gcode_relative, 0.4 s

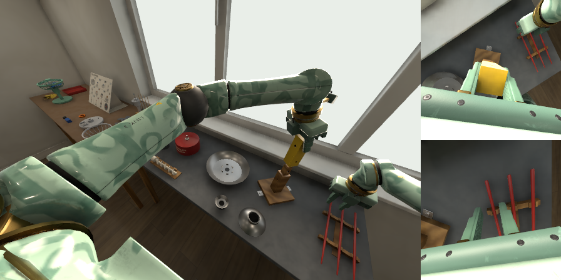R 601 -277 841, 3 0 -100, -20 -98 -1, 30. L 590 -67 1079, 22 -28 -94, -79 -61 -1, 35. Base. Camera 137 40 1394, 67 36 -65, 47 -88 0

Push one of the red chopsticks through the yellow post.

T1 G91 G1 X-3.6 Y-0.9 Z-20.8 A0.0 B0.0 C0.3 S30.0
T2 G91 G1 X0.9 Y0.1 Z-13.0 A0.0 B0.0 C0.6 S25.5
